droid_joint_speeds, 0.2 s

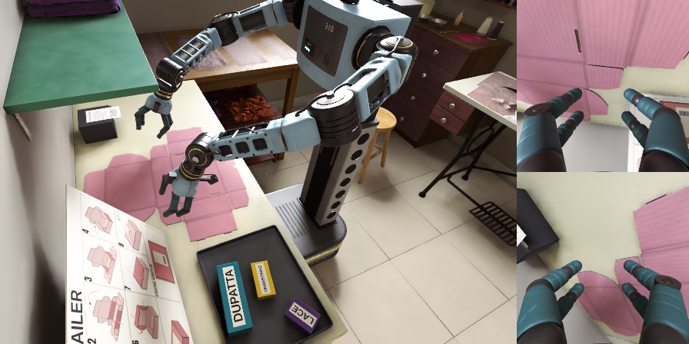R joints 63 31 -75 73 -131 64 73, 640 -180 874, 43 0 -90, -80 46 -39, 56, tips 19 -36 131, 19 36 131, -19 36 131, -19 -36 131. L joints 85 30 -113 67 85 -38 -49, 653 172 870, 43 -18 -89, 8 98 -16, 56, tips 19 36 131, 19 -36 131, -19 -36 131, -19 36 131. Torso joints 741. Base. Camera 690 719 1517, -35 -62 -71, -90 42 7

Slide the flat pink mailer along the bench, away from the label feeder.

[-0.05, -0.05, -0.03, -0.11, -0.04, -0.10, -0.01, 0.50, 0.000, 0.000, 0.000, 0.000, 0.000, 0.000, 0.000, 0.000, 0.000, 0.000, 0.000, 0.000, -0.10, -0.06, 0.00, -0.13, 0.02, 0.07, -0.07, 0.49, 0.000, 0.000, 0.000, 0.000, 0.000, 0.000, 0.000, 0.000, 0.000, 0.000, 0.000, 0.000, -0.001, 0.000, 0.000, 0.00]
